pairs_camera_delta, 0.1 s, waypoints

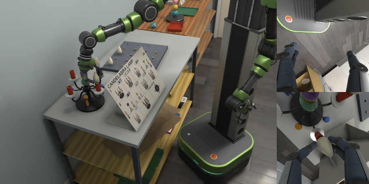R -234 -74 1400, 27 60 75, 67 -68 30, 27, tips 0 -22 145, 12 22 146, -12 21 146. L 671 144 1580, 40 57 72, 75 -66 11, 126, tips 0 75 145, 12 -74 147, -12 -74 147. Base. Camera 1810, -7 -78 -62

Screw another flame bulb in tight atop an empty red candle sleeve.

R: position x=+0 y=+0 z=-1 rotation rx=-0.1 ry=-1.5 rz=-1.3 grip=-15 thumb thumb_x=+0 thumb_y=+1 thumb_z=+0 index index_x=+0 index_y=-1 index_z=+0 middle middle_x=+0 middle_y=-1 middle_z=+0 | L: position x=+0 y=+0 z=+0 rotation rx=-0.3 ry=-0.4 rz=+0.3 | base forward=+0 left=+0 turn_left=+0.0
